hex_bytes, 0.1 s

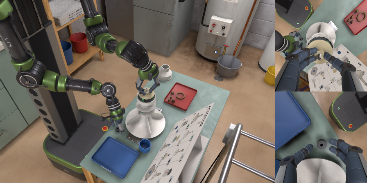R -107 952 668, 0 100 0, -49 0 87, 42, tips 0 -30 146, 12 29 147, -12 29 147. L 45 721 716, -1 100 -1, 99 1 16, 14, tips 0 14 144, 12 -17 146, -12 -18 145. Base. Camera 1722, 0 71 70, 100 0 0

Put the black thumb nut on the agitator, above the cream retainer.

800800819800800800BC38008138008007EE8008007ED800800800800800800800FFA800800800800800800800800800800800800
